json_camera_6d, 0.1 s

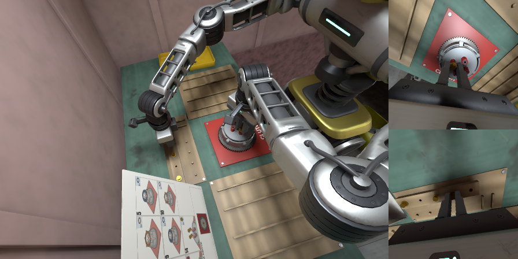R -91 45 653, 10 54 84, -27 -80 54, 11. L 158 -8 592, 10 54 84, -57 -66 49, 18. Base. Camera 599, -9 -54 -84
{"right": {"position": [-0.091, 0.045, 0.653], "rotation": [-0.958, 0.278, -0.067, -0.269, -0.795, 0.544], "gripper": 0.011}, "left": {"position": [0.158, -0.008, 0.592], "rotation": [-0.816, 0.524, -0.245, -0.570, -0.658, 0.491], "gripper": 0.018}, "base": [0.000, 0.000, 0.000]}

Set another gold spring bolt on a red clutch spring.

{"right": {"position": [-0.090, 0.024, 0.631], "rotation": [-0.953, 0.292, -0.077, -0.286, -0.790, 0.542], "gripper": 0.000}, "left": {"position": [0.158, -0.008, 0.592], "rotation": [-0.460, 0.769, -0.444, -0.883, -0.343, 0.322], "gripper": 0.018}, "base": [0.000, 0.000, 0.000]}
